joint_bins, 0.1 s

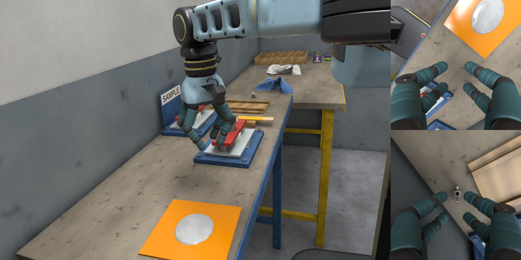R joints 93 49 -104 71 -87 78 58, 572 -347 70, 4 -2 -100, -80 59 -5, 22, tips 19 -19 131, 19 19 131, -19 19 131, -19 -19 131. L joints 123 75 -123 123 -83 85 80, 393 301 135, 0 0 -100, 82 58 -1, 23, tips 19 20 131, 19 -20 131, -19 -20 131, -19 20 131. Torso joints 691. Base. Camera 235 839 378, 30 -88 -37, -95 -28 -10

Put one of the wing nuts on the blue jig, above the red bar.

124 127 127 126 127 124 130 22 128 131 127 128 123 126 128 123 126 128 133 126 128 128 128 128 128 128 128 54 128 128 128 128 128 128 128 128 128 128 128 128 128 128 128 128
